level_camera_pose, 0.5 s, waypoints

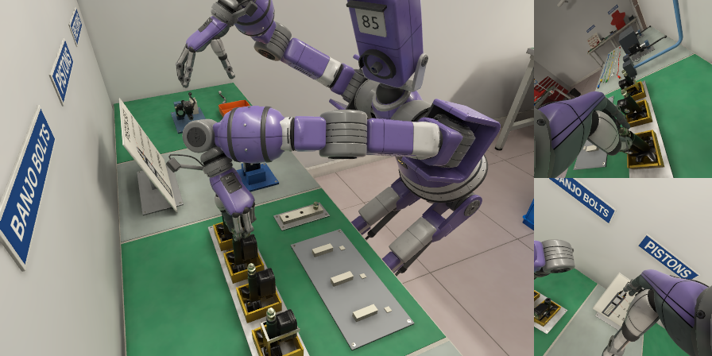R -159 309 844, 0 100 0, -94 0 -35, 96, tips 15 -12 123, 21 106 124, 4 106 125, -13 107 122. L -94 555 557, 0 100 0, -64 0 77, 11, tips 15 -34 124, 24 -62 125, 6 -60 125, -10 -40 66. Base. Camera 1491, -2 59 80, 100 4 0
R460577461500600500406500465096t500500500i500500500m500500500r500500500 L477639389500600500436500577011t500500500i500500500m500500500r500500500 B500500500

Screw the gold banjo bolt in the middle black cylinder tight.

L477639389500600501521499598001t501490497i500503498m500505498r500500498 B500499500
